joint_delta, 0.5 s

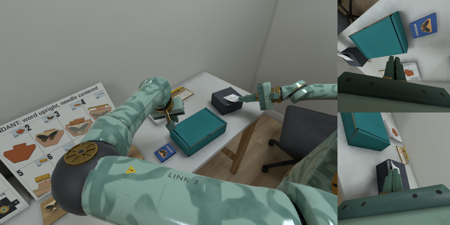R joints -2 52 -25 123 18 -26 148, 454 -211 908, 80 46 -38, 49 -14 86, 0. L joints 96 40 -103 95 113 -64 32, 526 126 962, 12 -37 -92, 63 75 -21, 3. Torso joints 350. Base. Camera 160 382 1430, 61 -39 -69, -61 -79 -10

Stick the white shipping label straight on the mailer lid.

R604405422560562320492499 L499500500500499501500504
